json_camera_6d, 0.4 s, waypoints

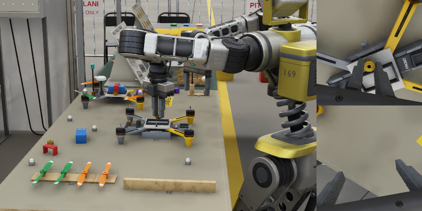R 155 -63 2076, -1 96 29, -71 -21 67, 96. L 1 29 1873, 0 96 28, 74 19 -65, 19. Base. Camera 619, 0 -96 -28
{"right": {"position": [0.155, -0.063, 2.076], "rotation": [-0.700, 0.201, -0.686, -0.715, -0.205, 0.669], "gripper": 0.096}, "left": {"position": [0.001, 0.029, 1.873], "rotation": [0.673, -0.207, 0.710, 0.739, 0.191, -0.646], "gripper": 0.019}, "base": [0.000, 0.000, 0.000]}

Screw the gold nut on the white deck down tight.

{"right": {"position": [0.155, -0.062, 2.076], "rotation": [-0.699, 0.205, -0.685, -0.715, -0.204, 0.669], "gripper": 0.096}, "left": {"position": [0.000, 0.029, 1.873], "rotation": [0.990, 0.041, -0.133, -0.139, 0.280, -0.950], "gripper": 0.000}, "base": [0.000, 0.000, 0.000]}
